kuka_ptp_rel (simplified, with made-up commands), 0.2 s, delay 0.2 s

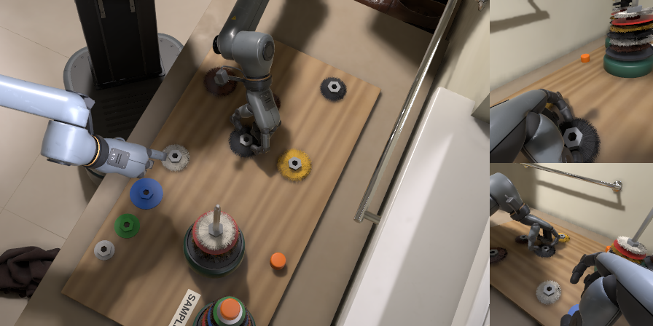R joints 47 59 -60 114 90 -50 6, 477 -45 129, -36 18 -92, 55 83 -6, 29, tips 17 15 108, 27 78 109, 6 44 75, -13 40 66. L joints -14 43 -31 122 0 -54 83, 459 206 26, 13 -39 -91, -90 -43 5, 28, tips 18 -15 108, 27 -77 109, 6 -44 75, -13 -40 67. Torso joints 664. Base. Camera 1055 -70 1463, -35 16 -92, 28 96 7

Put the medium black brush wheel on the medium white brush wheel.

R: GRIP(29.6)
L: PTP_REL {A1 -0.06, A2 0.01, A3 0.03, A4 -0.11, A5 0.01, A6 0.17, A7 -0.02}
L: GRIP(9.7)
L: SET_thumb({thumb_x 0.0, thumb_y -1.4, thumb_z -0.5})
L: SET_index({index_x 0.2, index_y -5.0, index_z 0.1})
